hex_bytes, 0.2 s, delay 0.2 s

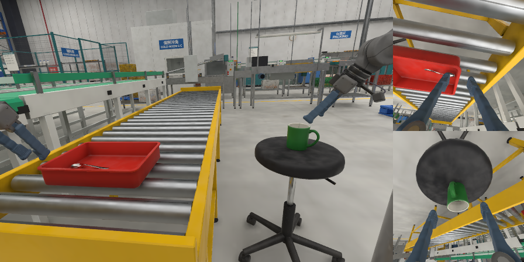R 433 175 692, -39 82 42, -73 0 -69, 112. L -473 195 494, 6 87 50, -99 0 13, 46. Camera 304, -2 30 95, 100 5 0

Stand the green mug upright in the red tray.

8027FA9B880080080018C7F67FA983800800800A10
